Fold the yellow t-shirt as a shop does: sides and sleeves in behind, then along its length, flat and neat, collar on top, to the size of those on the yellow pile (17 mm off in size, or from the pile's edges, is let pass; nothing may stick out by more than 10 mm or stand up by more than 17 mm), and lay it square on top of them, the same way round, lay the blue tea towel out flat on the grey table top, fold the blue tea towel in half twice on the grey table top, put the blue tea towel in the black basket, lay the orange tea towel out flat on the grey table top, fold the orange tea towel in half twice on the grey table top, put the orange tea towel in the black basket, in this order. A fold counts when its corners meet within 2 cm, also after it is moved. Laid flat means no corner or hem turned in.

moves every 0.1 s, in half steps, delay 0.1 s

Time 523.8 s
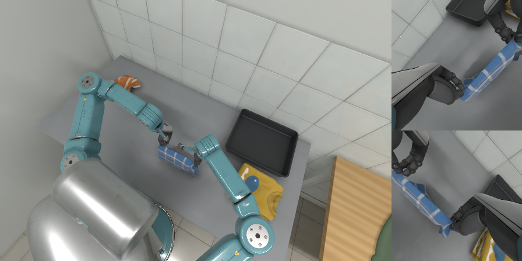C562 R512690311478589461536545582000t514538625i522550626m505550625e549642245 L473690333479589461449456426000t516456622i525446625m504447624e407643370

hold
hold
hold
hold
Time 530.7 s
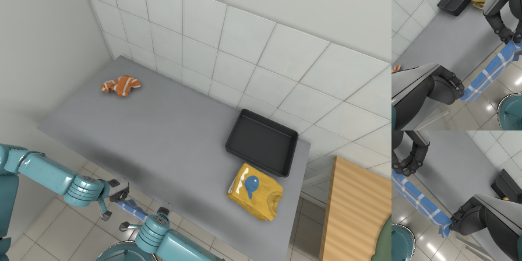C562 R477689252484593466533538587000t514538625i522550626m505550625e538640206 L437689272483592466451462421000t516456622i525446625m504447624e363638292

R503542507 L505542509
R505542509 L506542511502500498500
R508542513 L506542515
R513542524 L511540524
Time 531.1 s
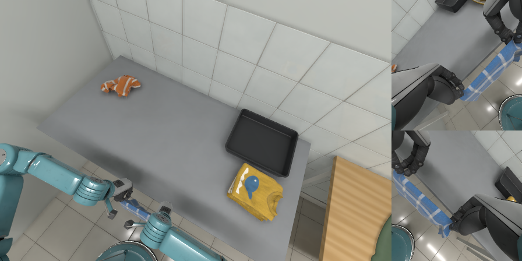C562 R478698254484593466533538587000t514538625i522550626m505550625e539645207 L438698274483593466451463421000t516456622i525446625m504447624e364643293

R517538533 L515538533
R520530539 L520532539
R520522541 L520522541e510508501
R520514543502500500500 L520514543
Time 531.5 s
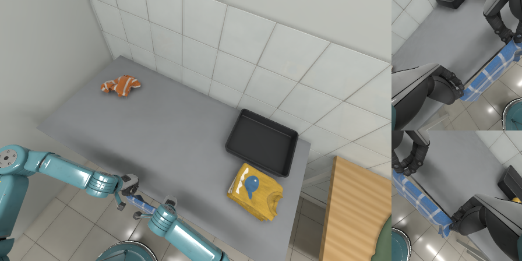C562 R482705261483592466533538586000t514538625i522550626m505550625e538650208 L442705281483593466451463421000t516456622i525446625m504447624e365648294

R522510544502500498500e492502511 L522510546502500500500
R524508546e492498511 L524508546502500498500
R524506546504500499500 L524506546502500498500
R522506546 L522508546502500498500
